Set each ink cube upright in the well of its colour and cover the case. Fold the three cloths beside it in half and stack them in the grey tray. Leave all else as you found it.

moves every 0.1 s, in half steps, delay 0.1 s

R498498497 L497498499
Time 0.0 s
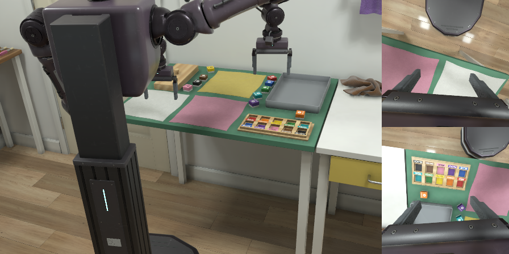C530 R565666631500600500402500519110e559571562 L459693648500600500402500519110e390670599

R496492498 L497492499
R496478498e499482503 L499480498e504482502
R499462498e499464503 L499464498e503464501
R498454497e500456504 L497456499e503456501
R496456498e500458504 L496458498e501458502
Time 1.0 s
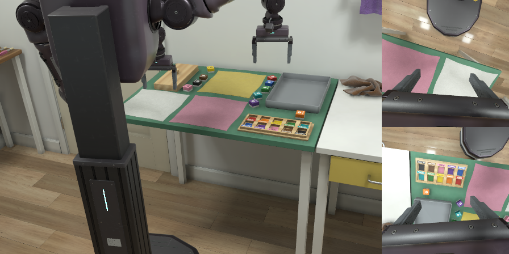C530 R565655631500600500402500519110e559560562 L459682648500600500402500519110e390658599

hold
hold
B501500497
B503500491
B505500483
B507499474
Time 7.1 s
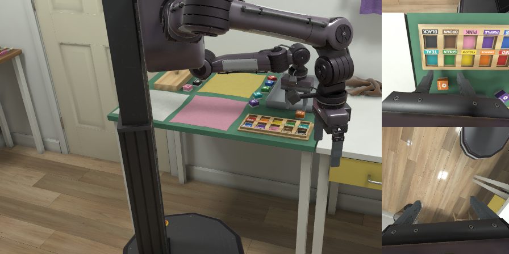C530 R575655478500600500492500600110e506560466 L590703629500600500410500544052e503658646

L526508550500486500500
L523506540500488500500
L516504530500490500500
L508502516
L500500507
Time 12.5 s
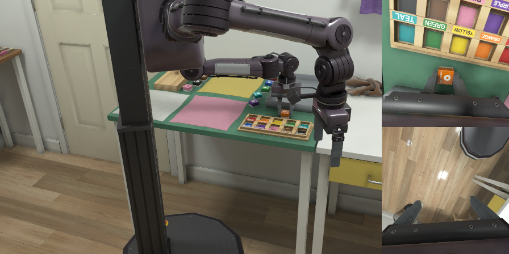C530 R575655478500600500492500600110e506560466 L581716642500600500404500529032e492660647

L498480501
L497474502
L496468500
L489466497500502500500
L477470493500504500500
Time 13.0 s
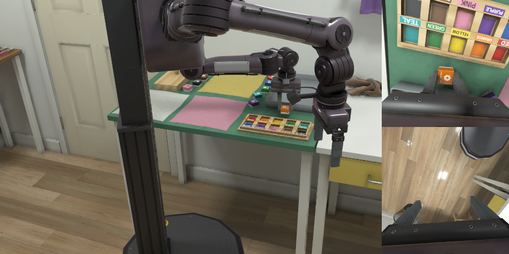C530 R575655478500600500492500600110e506560466 L581709641500600500404500529032e492660650

L455482485500508500500
L438492477500510500500
L434498473500510500500
L437500476500510500500
L448504481500508500500
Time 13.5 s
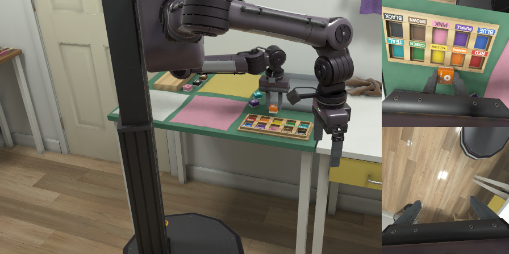C530 R574655478500600500492500600110e506560466 L566706635500600500407500537032e479660654

L461510487498506501500
L476512492
L488512496
L493508500
hold
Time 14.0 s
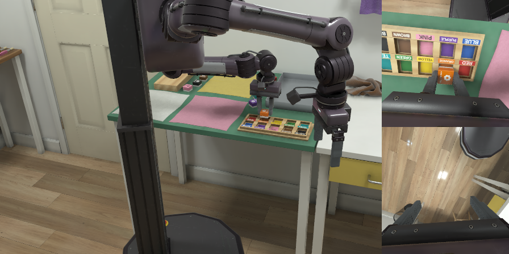C530 R575655478500600500492500600110e506560466 L560709633500600500408500540032e474660655

hold
hold
L500504500
L500508500502502499500
L501510502
L499510503
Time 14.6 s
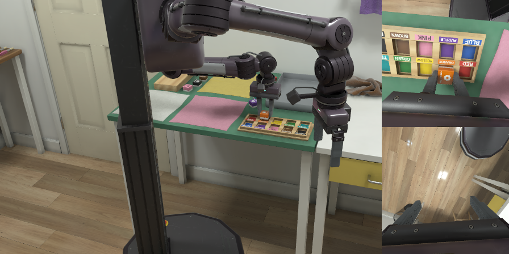C530 R575655478500600500492500600110e506560466 L560711633500600501409500540032e474660655

L498508501
L498508501
L498510501
L498510501
hold
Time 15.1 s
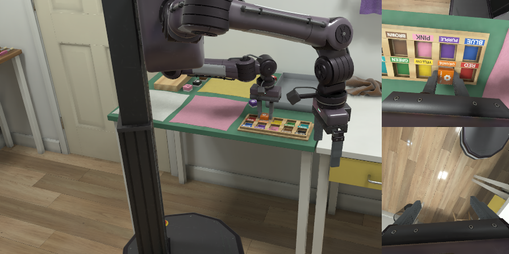C530 R575655478500600500492500600110e506560466 L560713633500600501409500540032e473660653

L497502502
hold
hold
L497502502500500500510
L497502502500500500507
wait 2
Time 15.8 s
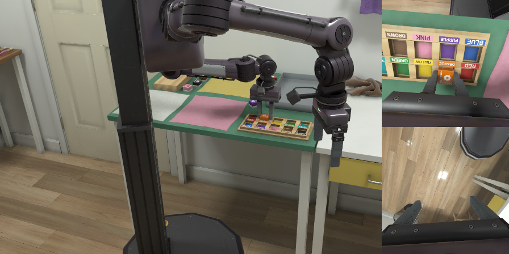C530 R575655478500600500492500600110e506560466 L560714633501600500409501540032e473660653

hold
hold
hold
hold
L498490501
L499480503
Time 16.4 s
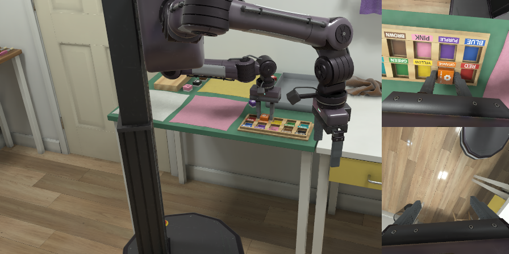C530 R575655478500600500492500600110e506560466 L560713633500600500409500540039e473660653

L499472503500498500500
L499470503
L496472509498494501500
L496476519498488501500
L492486533500480500500
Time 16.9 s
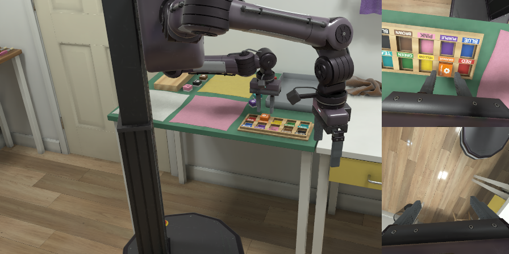C530 R575655478500600500492500600110e506560466 L560706634500600500407500537039e474660656

L490494544500474500507
L490498551500470500500
L489498554500466500500
L488498557500466500500
L488498557500466500500
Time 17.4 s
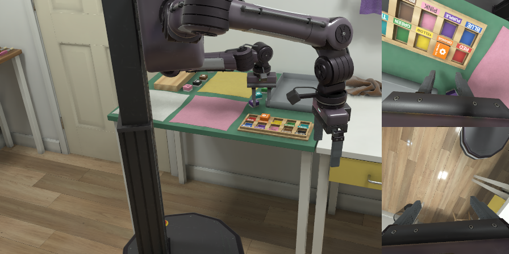C530 R575655478500600500492500600110e506560466 L557705648500600500400500507046e470659657

L489500554500466500500
L489498554500466500500
L490498556500466500500
L489498554500468500500
L489500550501470502500
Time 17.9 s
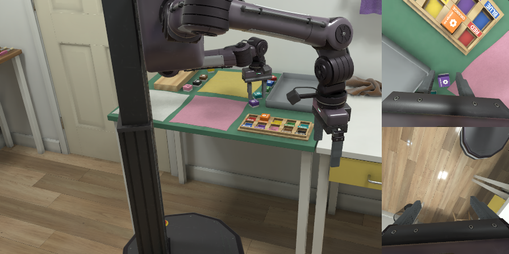C530 R575655478500600500492500600110e506560466 L555705662500600499402500478046e469659656

L492502543503474501500
L494510532502482499500
L494518520500490500500
L495520510500494500500
L498518504
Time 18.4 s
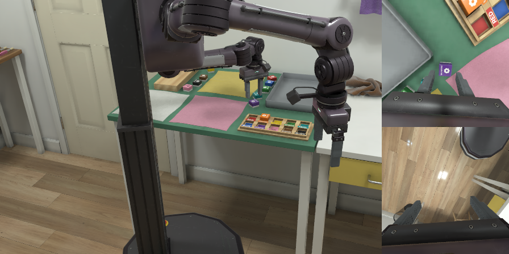C530 R575655478500600500492500600110e506560466 L553707670500600500408500460046e469659655

L498512501
hold
hold
hold
L499508503
L499518503
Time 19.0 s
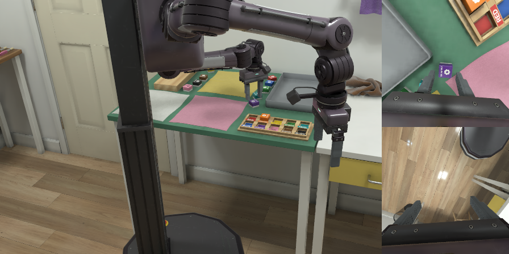C530 R575655478500600500492500600110e506560466 L553710670500600500408500460046e469659653

L498524501
L498526501
L499520503
L499510503
L498504501
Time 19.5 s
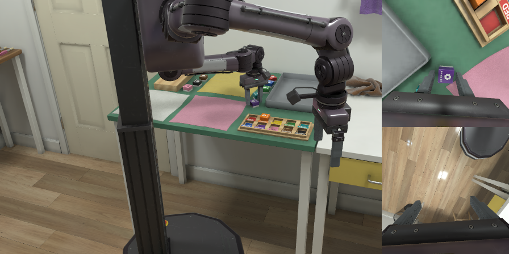C530 R575655478500600500492500600110e506560466 L553716671500600500408500460046e470659649

hold
L497500502
hold
L498500501500502500495
hold
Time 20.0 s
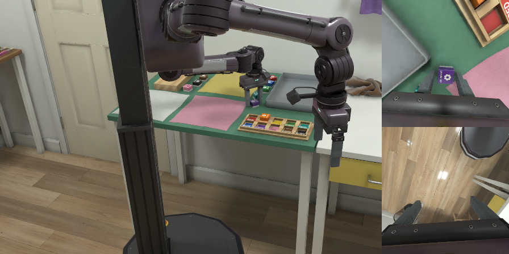C530 R575655478500600500492500600110e506560466 L553716671500600500408500460046e470659648

hold
hold
L499498503499500498495
hold
L498500501500500500495
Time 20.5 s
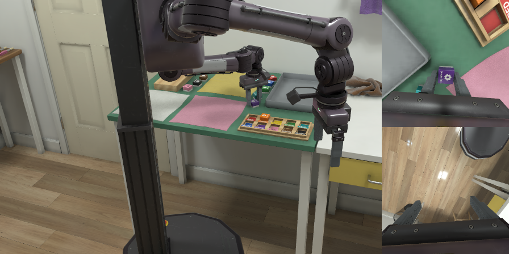C530 R575655478500600500492500600110e506560466 L553716671500600500408500461036e470659648

hold
L498500501500500500495
hold
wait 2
L498492501
L498482501
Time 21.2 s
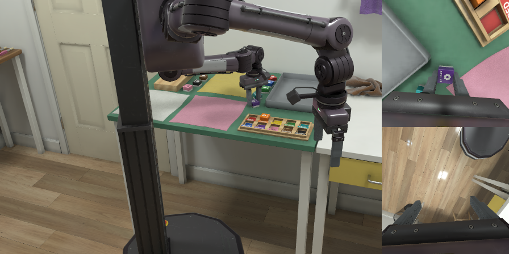C530 R575655478500600500492500600110e506560466 L554715670500600500408500461032e470659648

L497472502
L497466499
L498462497498500501500
L498462489498504501500
L500474469498514501500
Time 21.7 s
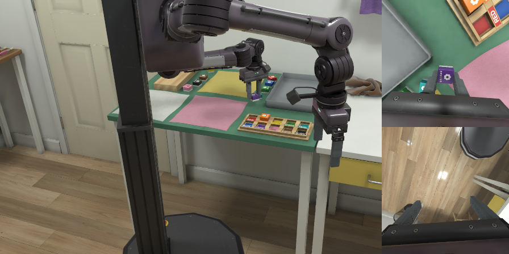C530 R575655478500600500492500600110e506560466 L553706669500600500408500462032e468659656

L500488451500524500500
L499496439500530500500
L500498432499534498500
L500498429499534498500
L501500431500534500500
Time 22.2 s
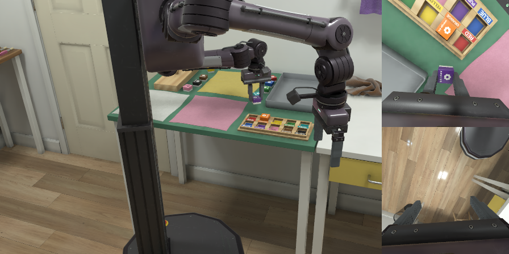C530 R575655478500600500492500600110e506560466 L554705654500600500401500486032e467658658

L501500431498534501500
L500500429497534499500
L500498429499534498500
L500498432500534500500
L498500437498532501500
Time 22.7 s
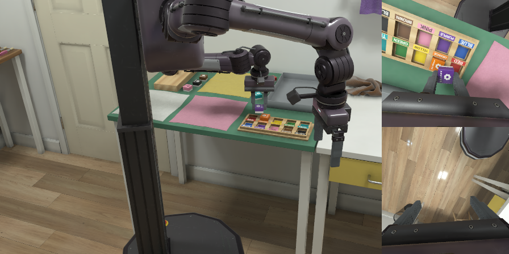C530 R575655478500600500492500600110e506560466 L555705634500600500402500519032e470658660

L500500443497528499500
L499504458499520498500
L499512472500514500500
L498518485498508501500
L497520492
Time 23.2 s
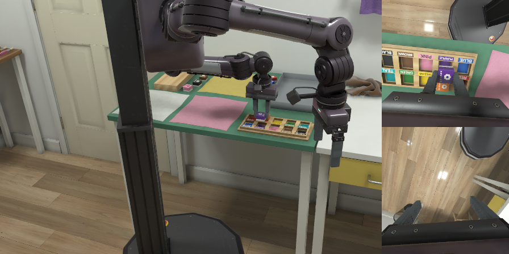C530 R575655478500600500492500600110e506560466 L555707622499600500408499539032e474659658

L497514499499502498500
L498504501
hold
hold
L500502504502498499500
L500506504
